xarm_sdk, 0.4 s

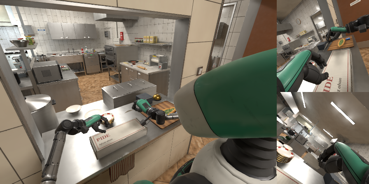R 593 -148 150, 79 3 -62, 61 8 79, 0, tips 14 41 124, 24 50 125, 6 50 125, -10 42 56, -22 41 51. L 550 80 121, -4 -52 -85, -50 75 -44, 17, tips 15 -30 125, 24 -63 125, 7 -63 126, -10 -40 66, -21 -39 60. Base. Camera -13 246 606, 74 -52 -42, -58 -82 0
right.set_servo_cartesian([593.4, -148.1, 150.1, 128.1, 2.5, 94.1])
right.set_gripper_position(0)
right.move_thumb(14.4, 40.7, 123.9)
right.move_index(23.9, 50.0, 125.3)
right.move_middle(6.2, 50.3, 125.1)
right.move_ring(-10.2, 41.8, 56.1)
right.move_little(-21.7, 41.4, 51.4)
left.set_servo_cartesian([549.9, 80.4, 120.7, -152.7, -16.6, -154.8])
left.set_gripper_position(153)
left.move_thumb(15.4, -30.4, 124.7)
left.move_index(23.7, -62.7, 125.1)
left.move_middle(6.8, -62.6, 125.7)
left.move_ring(-9.8, -40.4, 66.3)
left.move_little(-21.4, -38.6, 60.0)
base.move(0.0, 0.0, 0.0)

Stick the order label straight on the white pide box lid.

right.set_servo_cartesian([560.5, -82.6, 138.4, 126.8, 2.9, 94.8])
right.set_gripper_position(4)
right.move_thumb(17.8, 60.8, 115.5)
right.move_index(20.6, 39.4, 120.6)
right.move_middle(5.3, 40.9, 120.2)
right.move_ring(-10.4, 42.0, 55.8)
right.move_little(-21.0, 40.6, 52.0)
left.set_servo_cartesian([550.0, 80.3, 120.6, -152.7, -16.6, -154.8])
left.set_gripper_position(151)
left.move_thumb(15.3, -30.5, 124.7)
left.move_index(24.1, -63.1, 125.1)
left.move_middle(6.8, -62.5, 125.7)
left.move_ring(-9.8, -40.4, 66.4)
left.move_little(-21.2, -38.6, 60.0)
